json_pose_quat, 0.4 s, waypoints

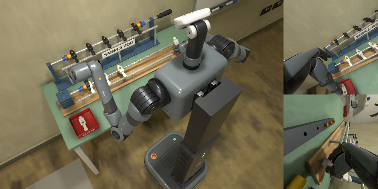R 504 -425 50, 73 -10 -68, 10 99 -4, 13, tips 17 30 123, 25 61 125, 6 58 125, -13 41 57. L 469 336 372, 0 0 -100, -100 0 0, 96, tips 17 13 122, 29 -106 123, 6 -107 125, -18 -107 121. Base. Camera -323 515 1390, 44 -30 -85, -63 -78 -4
{"right": {"position": [0.504, -0.425, 0.050], "rotation": [0.399, 0.040, 0.916, -0.037], "gripper": 0.013, "thumb": [0.017, 0.030, 0.123], "index": [0.025, 0.061, 0.125], "middle": [0.006, 0.058, 0.125], "ring": [-0.013, 0.041, 0.057]}, "left": {"position": [0.469, 0.336, 0.372], "rotation": [0.001, -0.707, 0.707, -0.001], "gripper": 0.096, "thumb": [0.017, 0.013, 0.122], "index": [0.029, -0.106, 0.123], "middle": [0.006, -0.107, 0.125], "ring": [-0.018, -0.107, 0.121]}, "base": [0.000, 0.000, 0.000]}

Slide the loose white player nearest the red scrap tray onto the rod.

{"right": {"position": [0.495, -0.423, 0.062], "rotation": [0.257, 0.042, 0.965, -0.024], "gripper": 0.000, "thumb": [0.021, 0.060, 0.110], "index": [0.024, 0.045, 0.118], "middle": [0.006, 0.043, 0.117]}, "left": {"position": [0.469, 0.335, 0.371], "rotation": [0.000, -0.707, 0.707, 0.001]}}
